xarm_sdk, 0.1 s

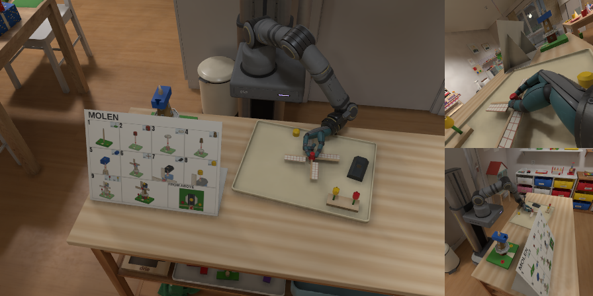R 475 230 44, 97 0 -25, 0 -100 0, 4, tips 13 28 105, 13 53 105, 5 37 62. Base. Camera 1363 127 1055, -65 -15 -75, -17 98 -5
arm.set_servo_cartesian([474.9, 229.5, 44.4, -179.4, -75.2, -0.7])
arm.set_gripper_position(44)
arm.move_thumb(13.2, 28.0, 104.8)
arm.move_index(12.9, 52.9, 105.3)
arm.move_middle(5.5, 36.7, 62.4)
base.move(0.0, 0.0, 0.0)

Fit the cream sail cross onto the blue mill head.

arm.set_servo_cartesian([475.4, 228.4, 52.9, -179.4, -75.2, -0.6])
arm.set_gripper_position(0)
arm.move_thumb(14.2, 45.0, 97.8)
arm.move_index(14.9, 36.9, 99.3)
arm.move_middle(5.5, 36.6, 59.6)
base.move(-0.1, 0.0, 0.0)
